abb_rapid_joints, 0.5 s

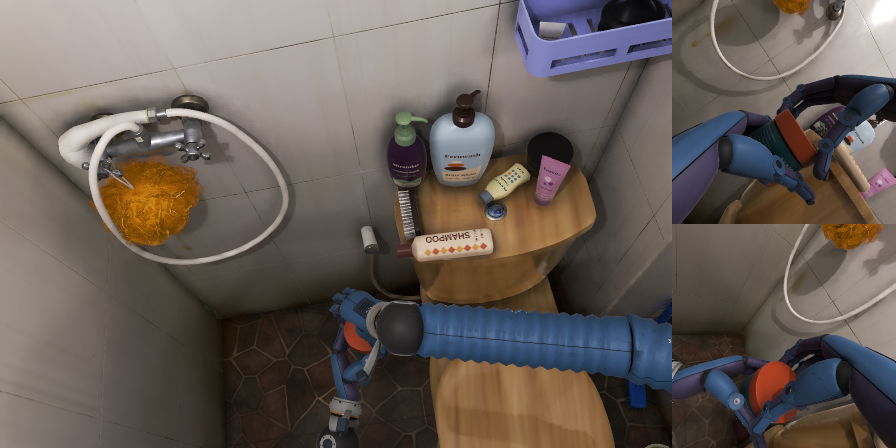R joints 69 8 -86 82 43 -58 45, 724 248 712, -3 2 -100, 79 61 -1, 86, tips 15 -12 141, 23 88 142, 7 90 143, -10 85 137. L joints 3 3 6 89 116 -29 -12, 728 215 676, 51 -83 23, -85 -52 1, 72, tips 15 1 144, 23 -89 142, 6 -82 142, -11 -85 138. Torso joints 338. Camera 397 180 1859, 45 7 -89, -12 -98 -14
T_ROB_R: MoveAbsJ [69.2,7.7,-86.4,82.4,43.2,-58.0,44.7], vmax, fine, tool0;
T_ROB_R: g_MoveTo 85.6;
T_ROB_R: Set_thumb [14.6,-11.8,140.7];
T_ROB_R: Set_index [22.5,87.5,141.9];
T_ROB_R: Set_middle [6.6,89.9,142.7];
T_ROB_R: Set_ring [-10.2,85.4,137.1];
T_ROB_L: MoveAbsJ [3.1,3.4,5.9,89.3,116.4,-28.7,-12.2], vmax, fine, tool0;
T_ROB_L: g_MoveTo 71.7;
T_ROB_L: Set_thumb [14.5,1.3,144.4];
T_ROB_L: Set_index [22.5,-88.6,141.9];
T_ROB_L: Set_middle [5.9,-82.1,142.3];
T_ROB_L: Set_ring [-10.6,-84.6,137.9];
Set_torso [338.1];

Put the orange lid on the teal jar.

T_ROB_R: MoveAbsJ [67.2,1.5,-85.2,79.7,28.3,-83.1,84.2], vmax, fine, tool0;
T_ROB_R: g_MoveTo 70.5;
T_ROB_R: Set_thumb [15.2,-3.8,143.3];
T_ROB_R: Set_index [22.6,84.2,142.4];
T_ROB_R: Set_middle [6.6,86.2,142.3];
T_ROB_R: Set_ring [-10.1,84.3,137.0];
T_ROB_L: MoveAbsJ [3.1,3.4,5.9,89.3,116.4,-28.7,-12.3], vmax, fine, tool0;
T_ROB_L: g_MoveTo 56.8;
T_ROB_L: Set_thumb [15.1,-23.6,146.9];
T_ROB_L: Set_index [21.4,-68.5,139.9];
T_ROB_L: Set_middle [6.1,-70.3,139.3];
T_ROB_L: Set_ring [-10.7,-78.4,136.6];
